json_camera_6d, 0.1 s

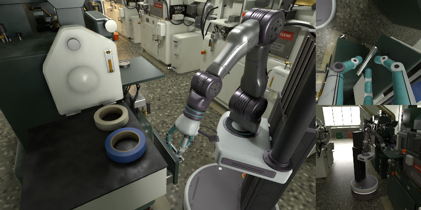R 59 144 601, -33 88 34, -82 -9 -57, 29, tips 0 -22 123, 19 11 123, -18 10 123. Camera 1287, -2 -82 -57
{"arm": {"position": [0.059, 0.144, 0.601], "rotation": [0.471, 0.467, -0.749, -0.817, -0.089, -0.569], "gripper": 0.029, "thumb": [0.000, -0.022, 0.123], "index": [0.019, 0.011, 0.123], "middle": [-0.018, 0.010, 0.123]}}

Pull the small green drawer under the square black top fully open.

{"arm": {"position": [0.055, 0.154, 0.605], "rotation": [0.470, 0.469, -0.748, -0.817, -0.091, -0.570], "gripper": 0.030, "thumb": [0.000, -0.022, 0.123], "index": [0.019, 0.011, 0.123], "middle": [-0.018, 0.010, 0.123]}}
